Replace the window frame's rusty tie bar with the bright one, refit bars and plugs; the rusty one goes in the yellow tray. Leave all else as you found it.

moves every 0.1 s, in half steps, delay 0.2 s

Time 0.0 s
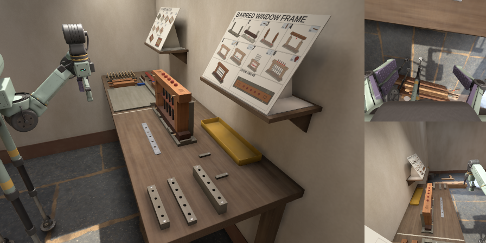C528 R405588467500600500549500413120e364570535

hold
B501498500
B503494498
B505489497
B508483495
B511477494
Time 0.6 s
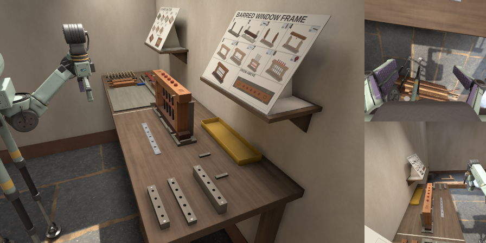C528 R407588465500600500549500413120e366570533

B514471492
B516466491
B517463490
B518461489
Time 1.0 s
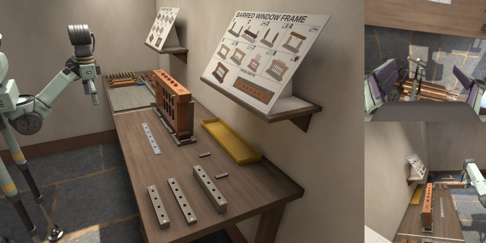C528 R418588454500600500547500412120e378570523

B519459489
B520456488
B520456488
B520456488
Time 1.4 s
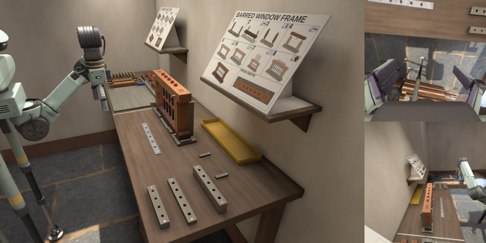C528 R433588439500600500544500410120e396570509

B520457489
B520458489
B518461489
B516465490
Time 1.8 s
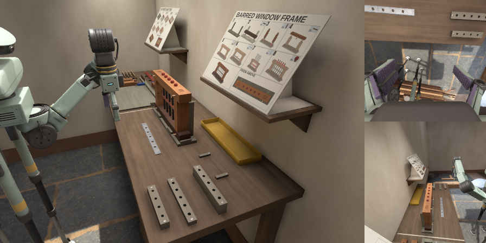C528 R448588421500600500541500409120e413570493

B514469491
B513473493
B510479494
B507485496
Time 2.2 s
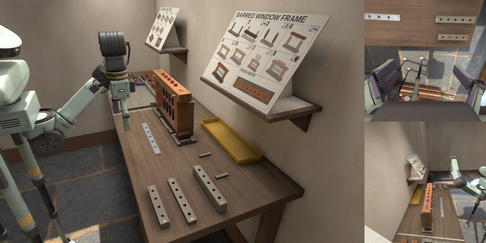C528 R459588408500600500539500408120e426570480

B504491497
hold
hold
hold
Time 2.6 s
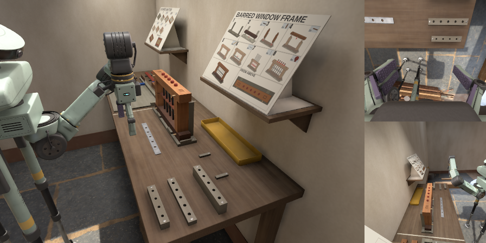C528 R463588403500600500538500408120e431570476

hold
hold
hold
hold
R500496500
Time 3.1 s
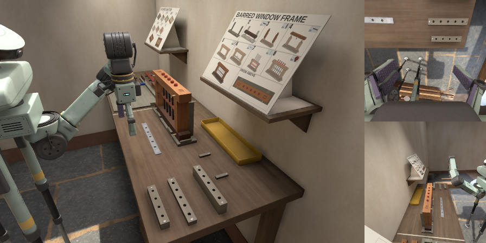C528 R463588403500600500538500408120e430570476

R500484500e500484500
R500468500e500466500
R500452500e500454500
R500444500e500450496
R500446500e500452496
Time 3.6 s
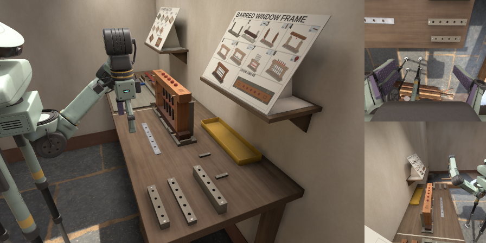C528 R463583403500600500538500408120e430564476

R500454500e500454500
R500456500e500454500
R500456500e500454500
R500456500e500456500
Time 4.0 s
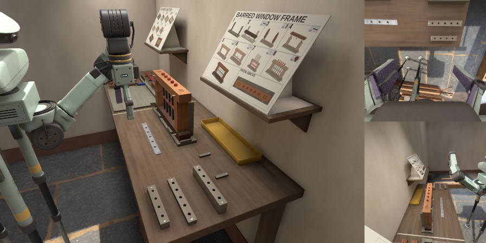C528 R463572403500600500538500408120e430554475

R500458500e500456500
R500466500e500460504
R500480500e502472504
hold
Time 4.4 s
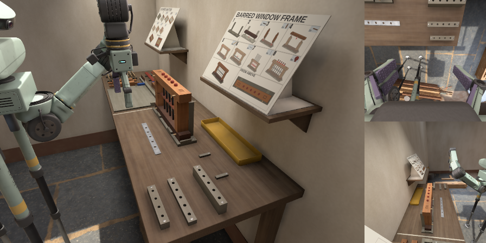C528 R463563403500600500538500408120e430545476

hold
hold
hold
hold
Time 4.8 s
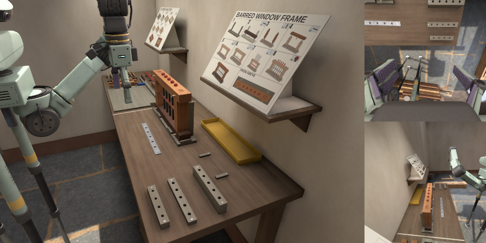C528 R463562403500600500538500408120e431544476

E508504
E530515
E557527
E572534
E565531
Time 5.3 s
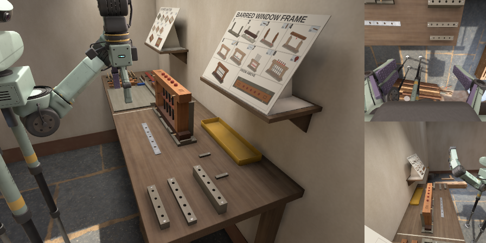C528 R463561403500600500538500408120e431544476

hold
hold
hold
hold
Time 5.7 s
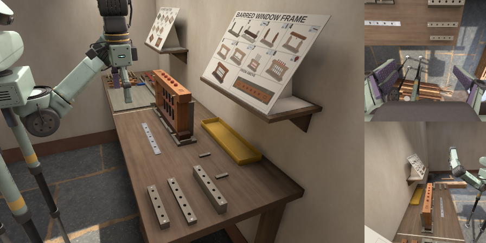C528 R463561403500600500538500408120e431544476

hold
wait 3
R499500497497498501500
R499504493493492501500
R496508488488486504500e490502513
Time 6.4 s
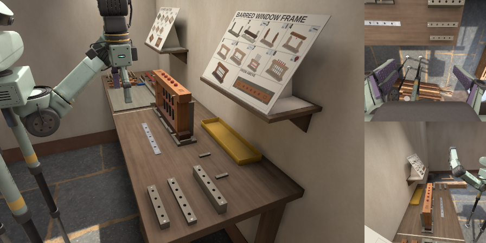C528 R463561403500600500538500408120e431544476

R493510484482482508500e486500518
R491510479478476511500e482502523
R490510472472468515500e480506528
R490508468466462519500e475508533
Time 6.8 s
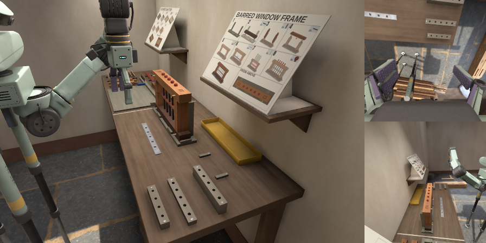C528 R462563401497599490548493413120e428544480

R489502463460454523500e471510540
R490494461458448528500e465512542
R493484458453442535500e460512544
R501472461450436542500e455514546
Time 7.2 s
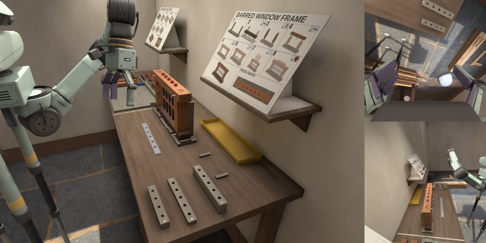C528 R459564394490593465573482434120e422545487

R509460467447430550500e450516548
R520448473444426557500e445518549
R535436484439422564500e439518548
R551428502435420568500e433518546
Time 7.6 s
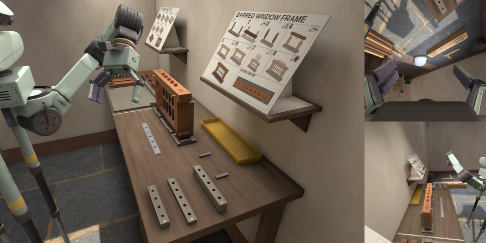C528 R460558386490571430598494480120e412548496

R566424523433420574500e430518544
R582422547426420580500e426520543
R591428574423422581500
R600438604418422583500
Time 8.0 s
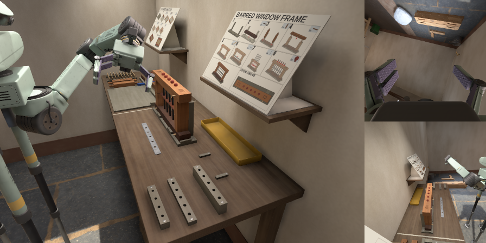C528 R471543387512532406585545526120e398550504

R598454629415426580500
R594474654412428576500
R584494673411430574500
R569514684410432567500
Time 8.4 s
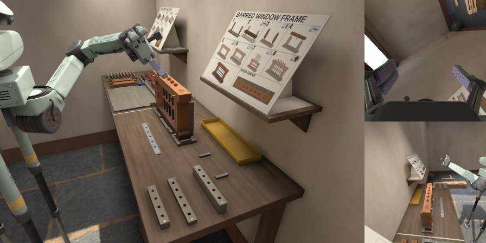C528 R491532409554497416528595515120e382554510

R552534694410432560500
R530554690413434553500
R510568686417436548500e427510498
R491576669422440541500e432504491
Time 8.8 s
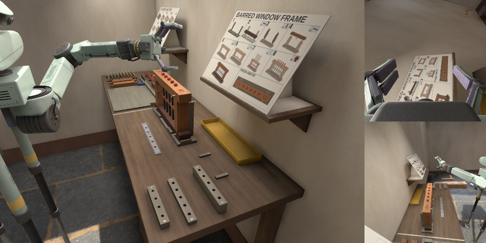C528 R504536447589489456489590457120e366558512

R478578653430444534500e439502490
R467578631438448529500e449506492
R460576618444452525500e454504492
R457568593455460520500e461502490
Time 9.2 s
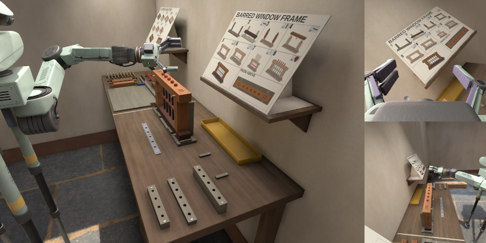C528 R501551480600503498496551414120e354560511

R461560575463466515500e467500491
R467548553471472512500
R476532538481480509500
R485518522489488506500
